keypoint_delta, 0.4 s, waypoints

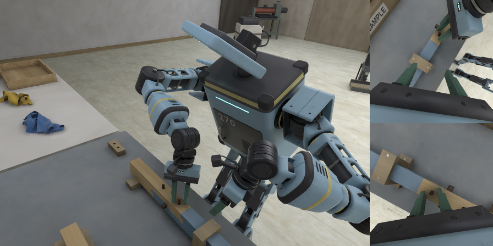R 6 640 602, -6 95 -31, -98 0 18, 28. L 120 556 517, -36 91 21, 51 0 86, 70. Base. Camera 742, 2 50 87, 100 -4 0

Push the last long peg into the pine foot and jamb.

R493437523 L500500500 B500500500
